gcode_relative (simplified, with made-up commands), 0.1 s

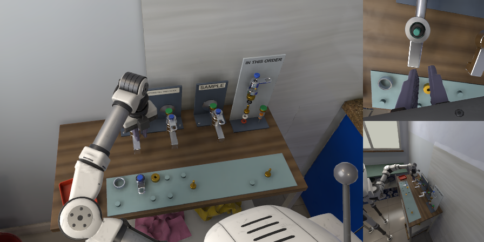R 728 61 123, 0 -1 -100, 22 -98 1, 16. Base. Camera 116 164 924, 60 -24 -76, -34 -94 3

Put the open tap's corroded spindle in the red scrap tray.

G91 G1 X11.8 Y1.6 Z3.4 A0.2 B-0.4 C-3.7 S16.2
